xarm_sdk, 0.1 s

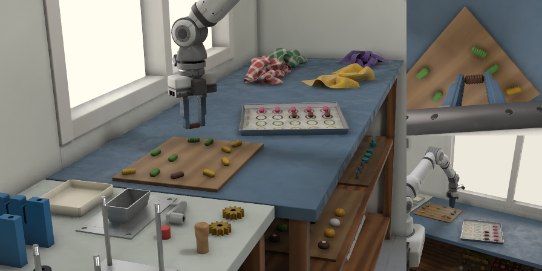R 647 -278 71, 1 1 -100, -88 -48 -1, 32. Base. Camera 609 1238 490, 1 -96 -29, -100 0 -5
arm.set_servo_cartesian([646.7, -277.6, 71.1, -179.6, 0.2, -61.4])
arm.set_gripper_position(248)
base.move(0.0, 0.0, 0.0)

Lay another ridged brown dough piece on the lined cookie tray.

arm.set_servo_cartesian([608.2, -319.6, 70.8, -180.2, 0.0, -52.4])
arm.set_gripper_position(246)
base.move(-0.1, 0.0, 0.0)
